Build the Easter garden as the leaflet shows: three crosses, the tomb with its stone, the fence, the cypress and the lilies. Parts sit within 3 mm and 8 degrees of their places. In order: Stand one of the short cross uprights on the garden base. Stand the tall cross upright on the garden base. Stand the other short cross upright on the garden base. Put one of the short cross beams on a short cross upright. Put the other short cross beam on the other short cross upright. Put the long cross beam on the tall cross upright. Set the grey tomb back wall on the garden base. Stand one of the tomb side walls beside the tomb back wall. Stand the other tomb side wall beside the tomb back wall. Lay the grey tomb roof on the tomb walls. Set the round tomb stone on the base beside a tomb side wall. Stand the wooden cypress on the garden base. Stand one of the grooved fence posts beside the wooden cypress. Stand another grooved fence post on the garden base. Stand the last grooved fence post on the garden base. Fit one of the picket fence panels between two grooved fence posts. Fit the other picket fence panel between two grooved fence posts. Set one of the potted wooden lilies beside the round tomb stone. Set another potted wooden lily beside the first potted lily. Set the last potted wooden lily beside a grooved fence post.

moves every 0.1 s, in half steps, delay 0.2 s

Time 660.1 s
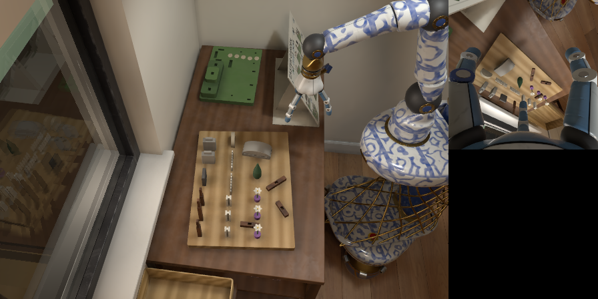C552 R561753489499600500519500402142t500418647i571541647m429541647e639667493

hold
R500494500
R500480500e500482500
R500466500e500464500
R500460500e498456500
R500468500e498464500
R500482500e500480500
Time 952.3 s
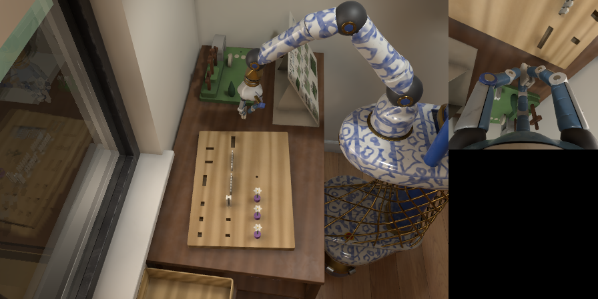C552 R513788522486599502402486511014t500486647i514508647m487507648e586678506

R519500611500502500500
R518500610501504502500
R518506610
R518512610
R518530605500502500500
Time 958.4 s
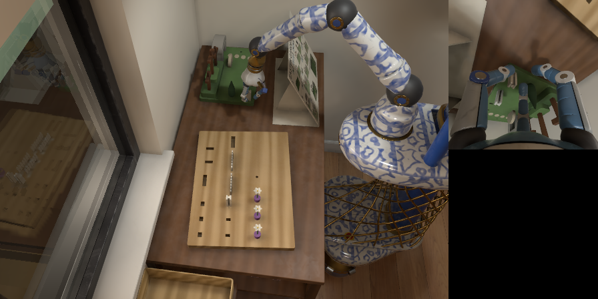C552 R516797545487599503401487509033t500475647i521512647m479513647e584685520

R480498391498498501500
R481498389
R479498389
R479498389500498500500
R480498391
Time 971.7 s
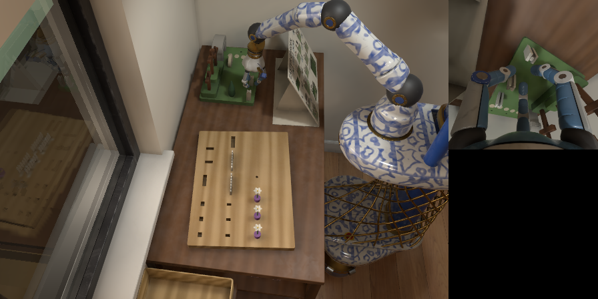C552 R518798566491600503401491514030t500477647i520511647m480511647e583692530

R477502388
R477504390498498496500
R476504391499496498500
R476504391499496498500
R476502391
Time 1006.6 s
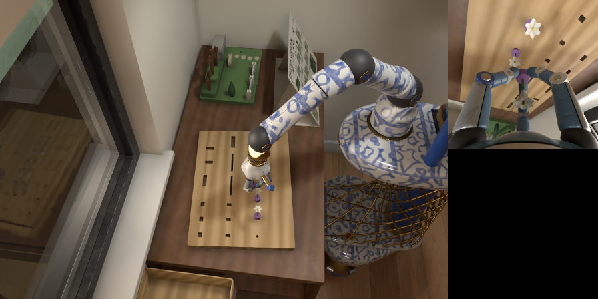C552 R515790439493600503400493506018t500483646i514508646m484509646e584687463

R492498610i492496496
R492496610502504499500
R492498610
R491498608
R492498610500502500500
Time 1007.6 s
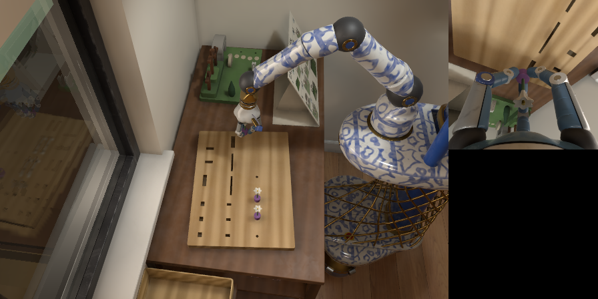C552 R510789497493600504401493510018t500483647i514508647m484509646e582681490

R491496608500502500500
R489496609
R491498608
R492498610501502502500
R492496610503504501500
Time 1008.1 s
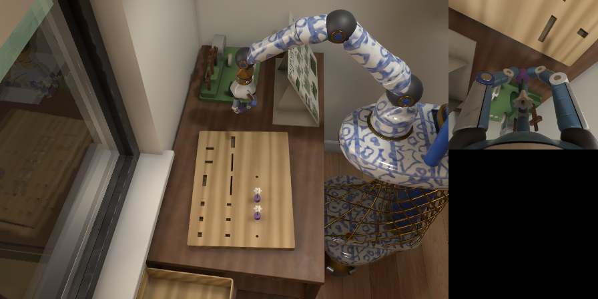C552 R508788526494600504401493512018t500483646i514508647m484509646e580684504

R492496610
R492496610500502500500t500507497i491495496
R492498610500502500500i492495496
R490500611
R490506604501502502500
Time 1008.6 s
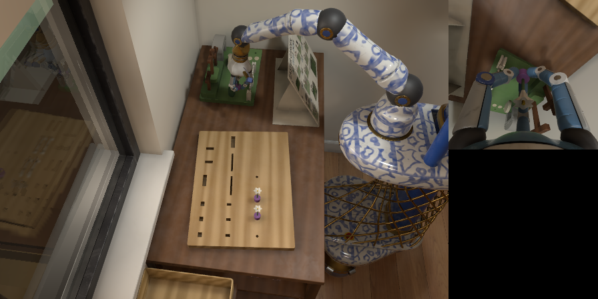C552 R505787555494600504401494514018t500483646i514508647m484509646e577693519

R493514596i491495495m509495496
R495516576503502501500t500508496i490494494m510494495
R496514552503502501500t500509496i489494494
R496510528
Rt500507497i491495496m508495496
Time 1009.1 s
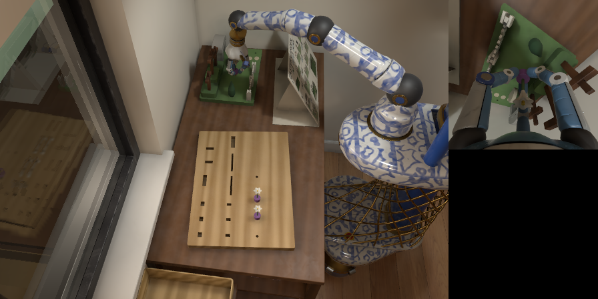C552 R503790579494600505401494515018t500483646i514508646m484509646e574709533

Rt500506498i493496497m507496497
hold
Rt500506497
B500498500
B500491500
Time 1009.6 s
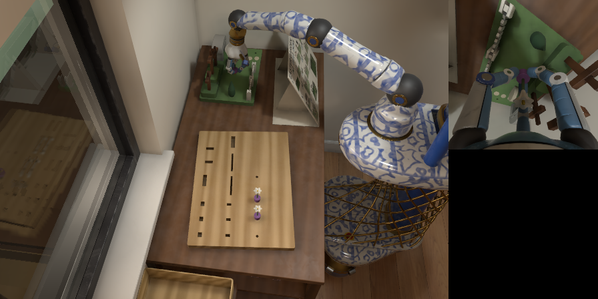C552 R503791582494600505401493516018t500483647i514508647m484509646e574713535

B500481500
B500471500
B500463500
B501456500
B501450500
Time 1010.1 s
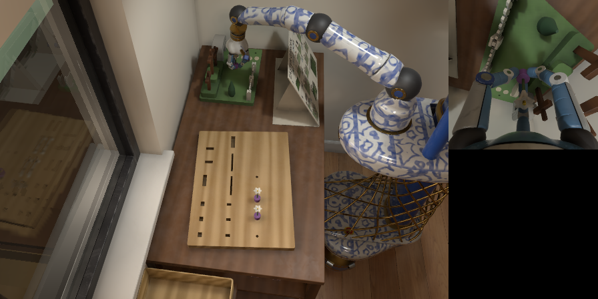C552 R504791591494600505401493516018t500483646i514508647m484509646e575713542

B500446500
B500445500
B500446500
B501448500
B501452500
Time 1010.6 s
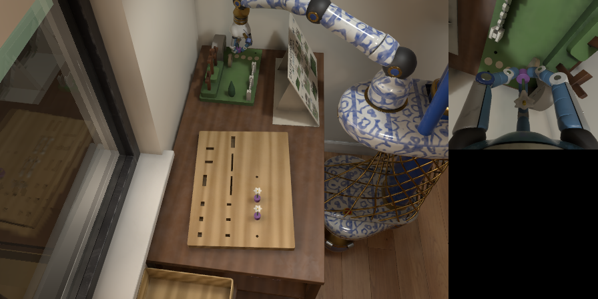C552 R508791618494600505401493516018t500483646i514508647m484509646e578713568

B500459500
B500467500
B500476500
B500486500
hold
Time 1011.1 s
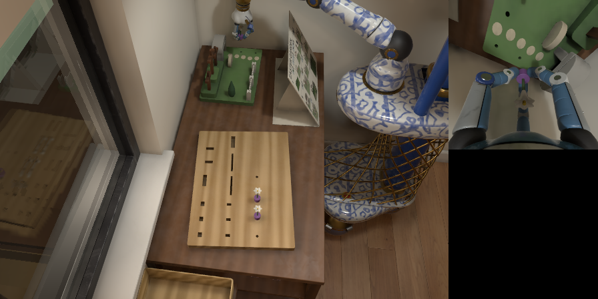C552 R511791639494600505401493516018t500483646i514508647m484509646e581713591

hold
hold
hold
hold
hold
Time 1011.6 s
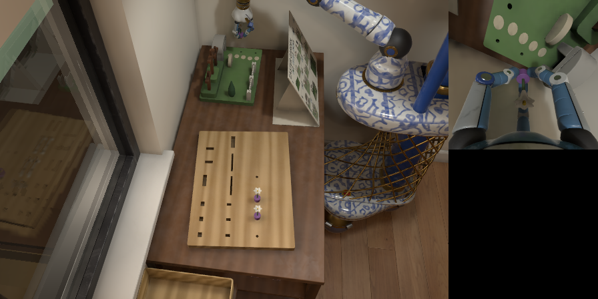C552 R511791642494600505401493516018t500483646i514508647m484509646e582713595

R500494500
R500492500
R502512499
R502542499
R503566501
R501574502
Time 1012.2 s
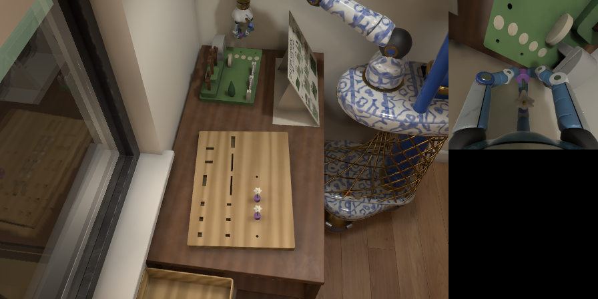C552 R511793641494600505401493516018t500483646i514508647m484509646e582713595

R500560500
R500540500t500507497i491495496m508495496
R500518500t500506498i492496497m507495497
hold
Ri492496496
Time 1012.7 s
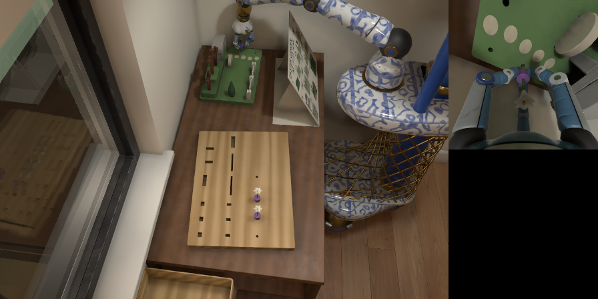C552 R511807641494600505401493516018t500483646i514508647m484509646e580720596

Rt500506497
hold
hold
R500500500
R499504498498500501500
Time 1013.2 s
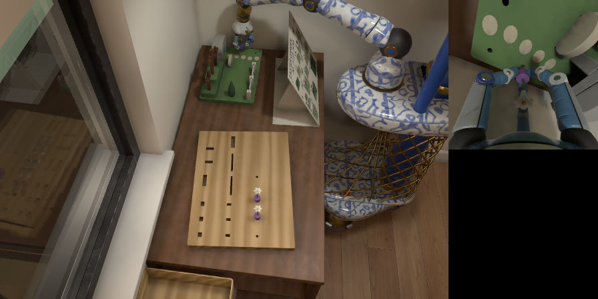C552 R511808642494600505401493516018t500483646i513508647m483509646e580720596

R499508498
R499508498
R499508498
R499508498
R500510500
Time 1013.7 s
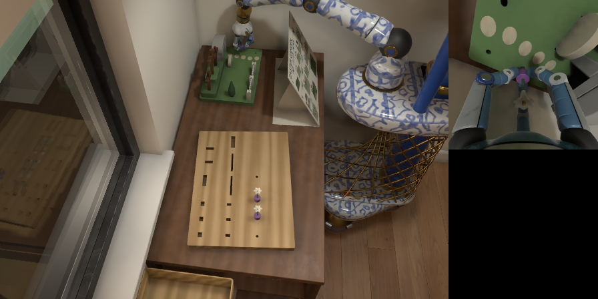C552 R511809641493600504401493516018t500483646i513508647m483509646e580721596

R500510500
R500510500
R502510499i493495496m508496496
R502510499
R500508500
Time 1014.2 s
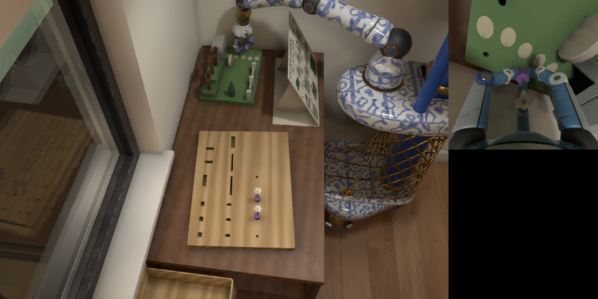C552 R511812641493600504401493516018t500483646i513508647m483509646e579723596

R500506500
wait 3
Rt500504498i494497497m505497497
Rt500501499i498499499m502499499
Rt500499500i501500500m499500500
Rt500499500i501500500m499501500
Rt500498500i502501500m499501500
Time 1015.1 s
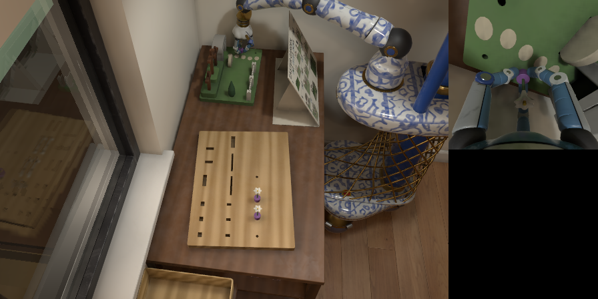C552 R511813641493600504401493516020t500482646i515508647m483510646e579724596

Rt500497500i502501500m498501500
Rt500494500i506504500m495503500
Rt500492501i509505500m493504501
Rm495503501
Rt500495500i504503500
hold
Rt500497500
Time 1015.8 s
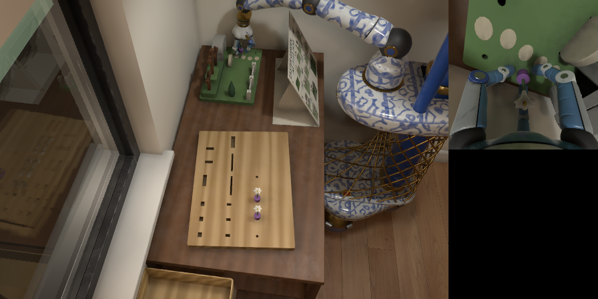C552 R511813641493600504401493516037t500474647i523513647m476514647e579724596

Rt500499500
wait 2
R499490503
R499476503
R501454502
R502438499
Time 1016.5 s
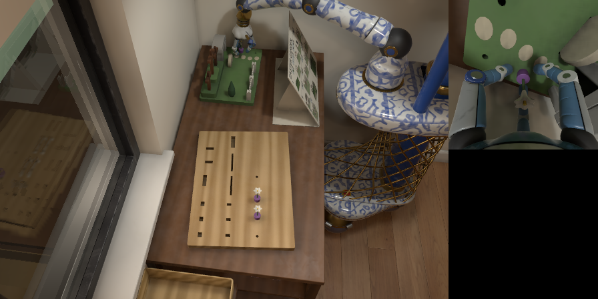C552 R511813641494600504401493516041t500471646i524514647m476514647e579723596

R499430498
R500434496
R501454482
R502474464
R504490438499498498500
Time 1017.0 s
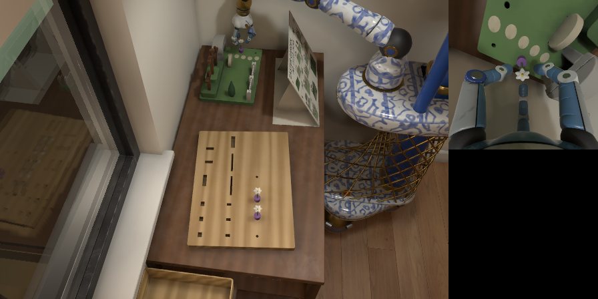C552 R511798641493600504401493516041t500471646i524514647m476514647e581715595

R507496414
R509498398500498500500
R507496393500498500500
R509498392
R507498393497498499500
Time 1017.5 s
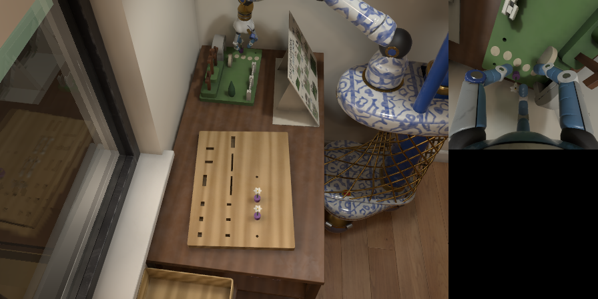C552 R512794623493600505401492514041t500471646i524514647m476514647e583700585

R507498393497496499500
R507498393
R509498392499498498500
R509498392
R507498393499498498500
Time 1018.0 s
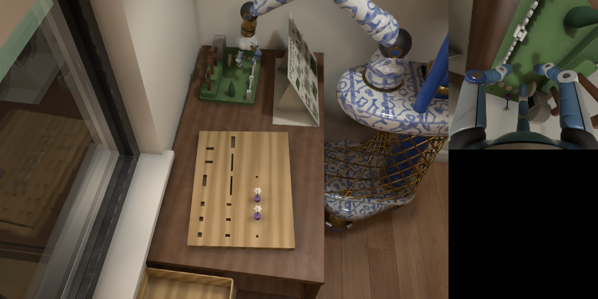C552 R514794595493600504401492512041t500471646i524514647m476514647e585689570

R507498393
R507498393500498500500
R507498393500498500500
R507498393
R507498393499498498500
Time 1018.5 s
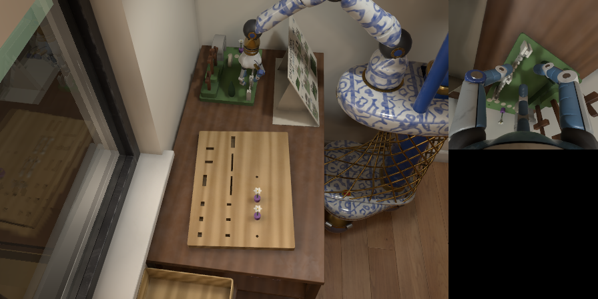C552 R517794566493600504401493511041t500471646i524514647m476514647e587684556

R507498393500496500500
R509498392
R509498392500498500500
R507498393499498498500
R507498393
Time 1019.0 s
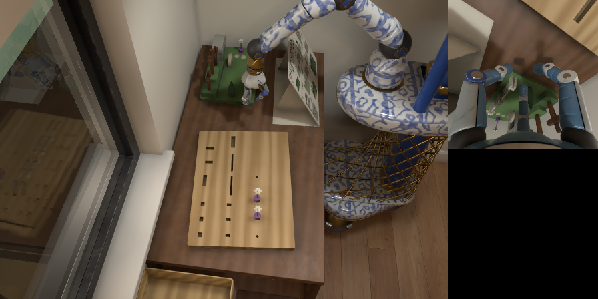C552 R519793537493600504401493508041t500471646i524514647m476514647e589683542

R507498393500498500500
R507498393
R507498393500496500500
R507496393
R507496393498498501500
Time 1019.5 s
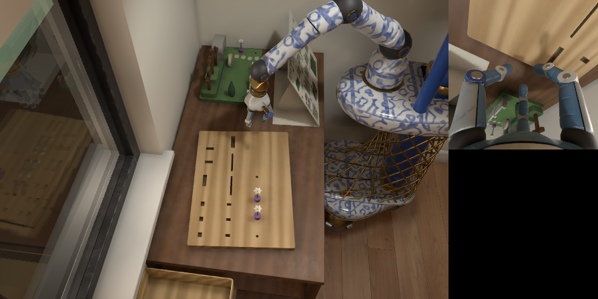C552 R521793509494600504400494507041t500471646i524514647m476514647e590686528

R507498393498498501500
R508498395
R506498402500498500500
R507498413
R504498438498498501500
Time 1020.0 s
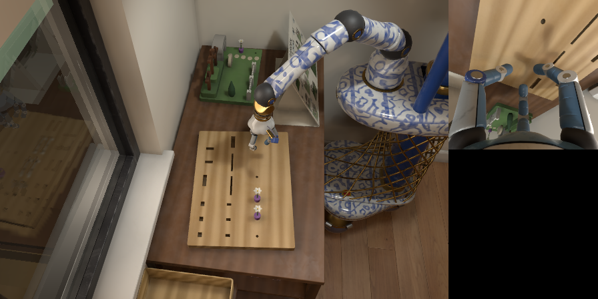C552 R523792480494600504400494505041t500471646i524514647m476514647e591694515

R503498460
R501498482
R500500494
R500500500
hold
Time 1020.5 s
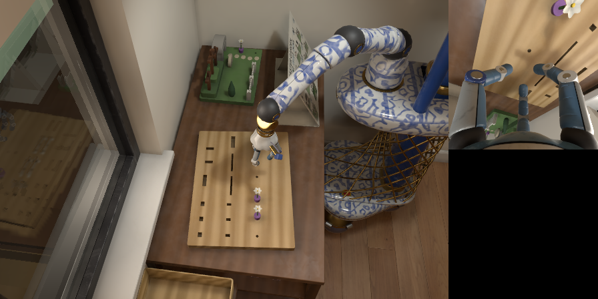C552 R525792465494600504400494504041t500471646i524514647m476514647e591701508

hold
B500505500
B500514500
B500525500
B500533500
B499538500
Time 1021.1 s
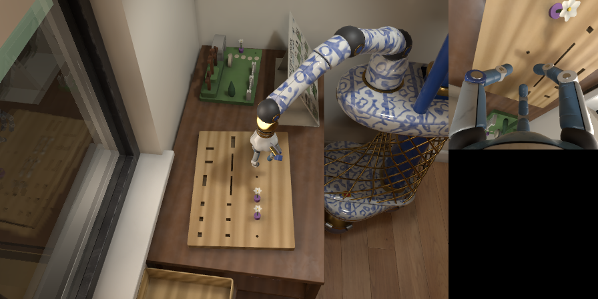C552 R524792463494600503400494504041t500471646i524514647m476514647e590701505

B499539500
B500538500
B500534500
B500527500
B500517500
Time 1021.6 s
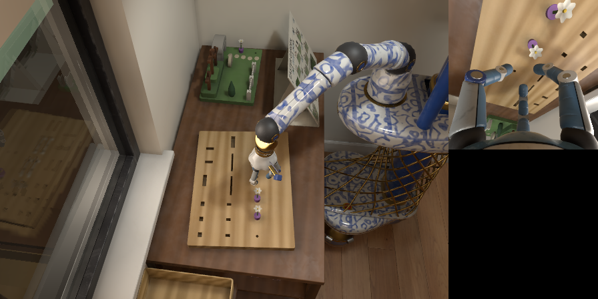C552 R522792444494600503400494504041t500471646i524514647m476514647e588701486

hold
hold
hold
hold
hold
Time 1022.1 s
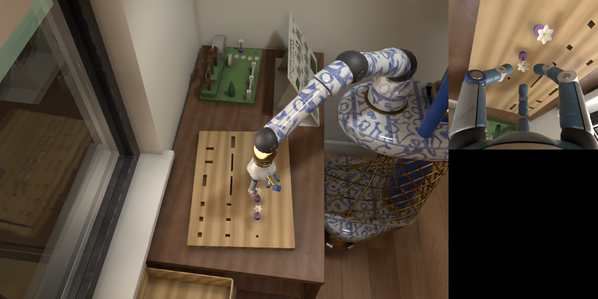C552 R521792436494600503400494504041t500471646i524514647m476514647e587701479

hold
R500506500
R499512498
R499514498
R500510500501500502500
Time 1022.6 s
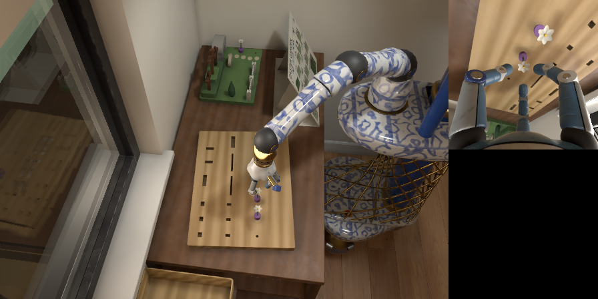C552 R521793436494600503400494504041t500471646i524514647m476514647e587701478

R501506502
hold
hold
hold
hold
R497514499501500497500
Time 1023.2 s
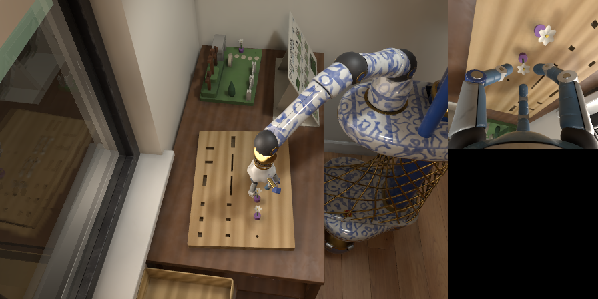C552 R521795436493600504400493504041t500471646i524514647m476514647e586702478

R496530500
R498548501
R501556502500502500500
R500558500
R500554500
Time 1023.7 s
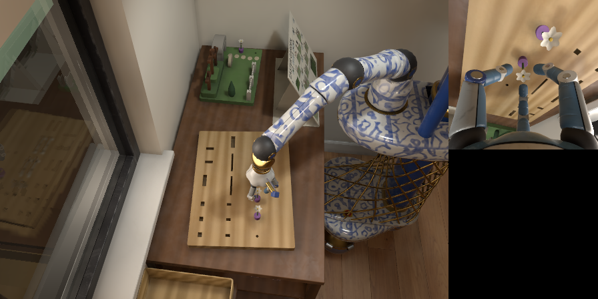C552 R520802436495600504400494504041t500471646i524514647m476514647e585706477

R500542500
R500526500
R500512500
hold
hold
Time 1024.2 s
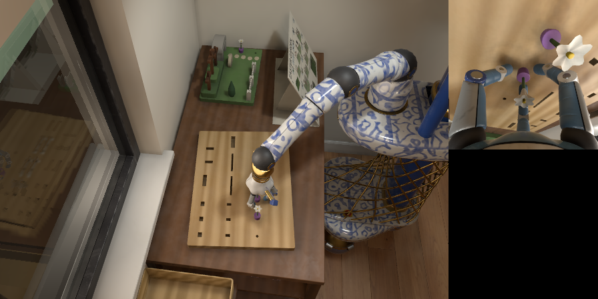C552 R520813436495600504400494505041t500471646i524514647m476514647e583713475

hold
Rt500502501i497498500m503498500
Rt500504501i495497500m505497500
Rt500505500
Rt500506500i495497500m505497500
Rt500506500i495497500m505497500
Rt500506500i495497500m505497500
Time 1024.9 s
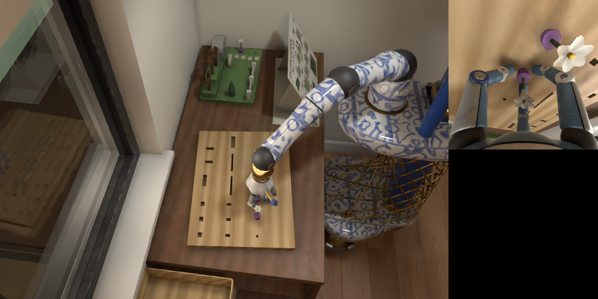C552 R520813436494600504400494505033t500475647i521512647m480512647e583713475

Rt500506500i495497500m505497500
Rt500506500i495497500m505497500
Rt500503498i497498498m504498498
Rt500505496i492495495m508495495
Rt500509495i488493493m512493493
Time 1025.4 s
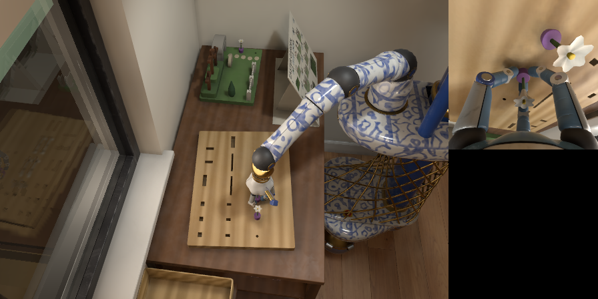C552 R520813436494600504400494505020t500482648i515509648m485509648e583713475

hold
R500498500
R500488500
R501476502
R502470506
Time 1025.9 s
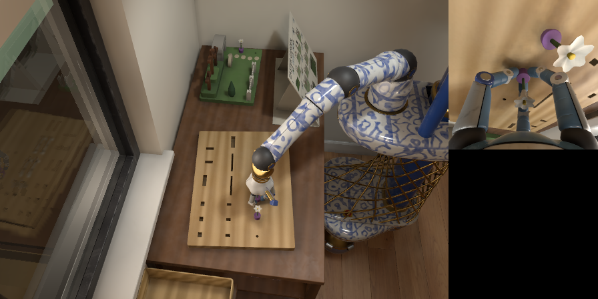C552 R520813436494600504400494505018t500483646i515509647m486508647e583713475

R501470513
R501478534
R502486562
R504490587
R505490604502502499500
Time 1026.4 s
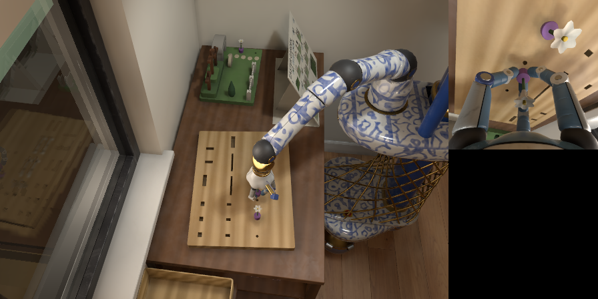C552 R520807439494600504400494505018t500483646i515509647m486508647e584707478

R507490610
R507490610499502498500
R505492611499502498500
R505492611502502499500
R505490611502502499500
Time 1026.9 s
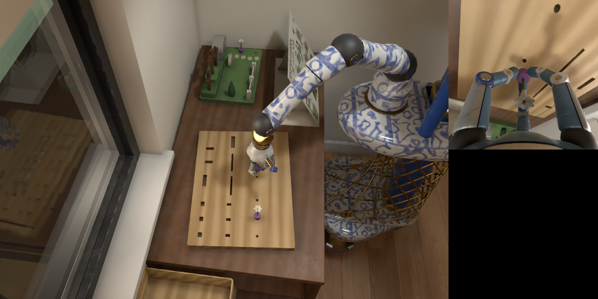C552 R521804466494600504400494506018t500483646i515509647m486508647e584693491

R505490611
R505490611501502497500
R505492609502504499500
R505492609
R505490611
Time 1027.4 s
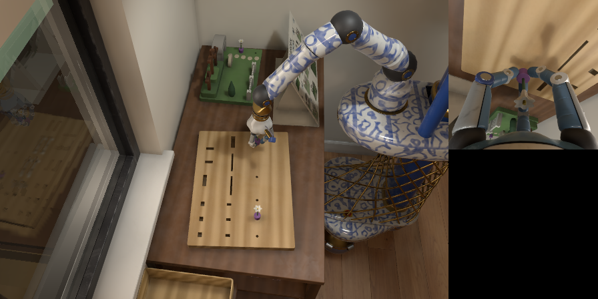C552 R522802495495600504400494507018t500483646i515509647m486508647e585685506

R505490611500502500500
R507492610
R507490610
R505490611501502497500
R505490611
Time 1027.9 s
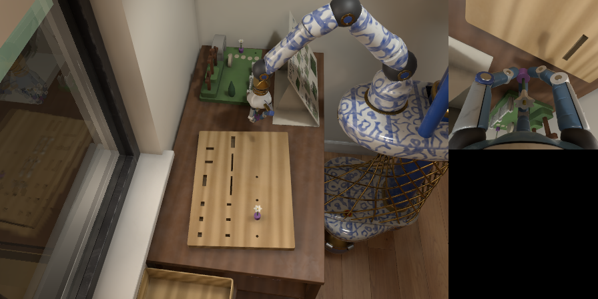C552 R524800524494600505401494509018t500483646i515509647m486508647e586681521

R505492611502502499500
R505490609501502502500
R505490609500504500500
R507490610
R505490611
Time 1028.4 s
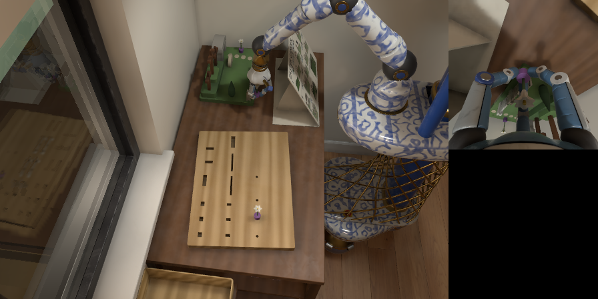C552 R525797554495600505401494511018t500483646i515509647m486508647e587681536

R505490611503502501500
R505492611
R505492611501502502500
R505492611500502500500
R505494611
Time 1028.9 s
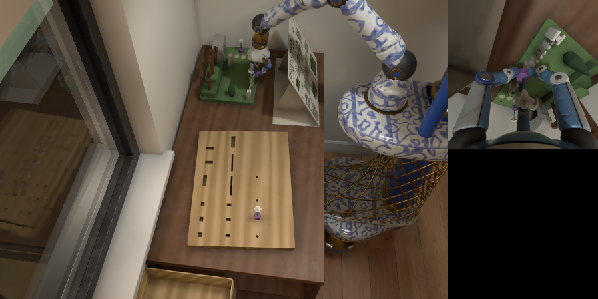C552 R526795583495600506401495513018t500483646i515509647m486508647e588685550

R505502609501502502500
R505514609501502502500
R506526606503502501500
R504536602503502501500
R503538599
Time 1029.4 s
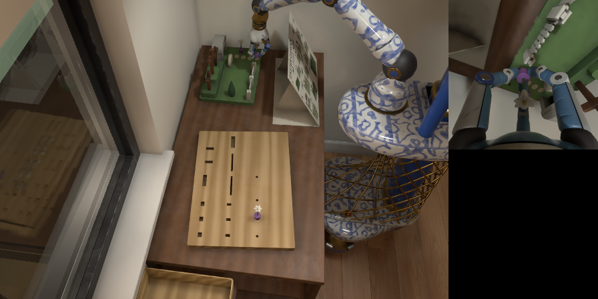C552 R527795612495600505401495514018t500483646i515509647m486508647e588695566

R504536587
R504534570503502501500
R501530543
R499524518
R500514504
